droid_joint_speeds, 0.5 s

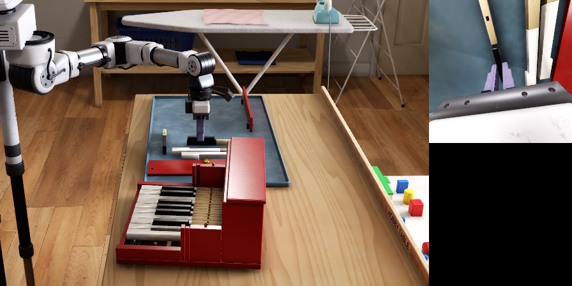R joints -59 87 85 110 91 96 129, 708 36 35, -1 0 -100, 0 -100 0, 10. Torso joints 601. Base. Camera 654 -1842 843, 5 91 -40, 100 -5 1

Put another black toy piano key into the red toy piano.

[0.05, 0.10, -0.13, 0.11, -0.16, 0.08, -0.18, 0.95, 0.000, 0.000, 0.000, 0.000]
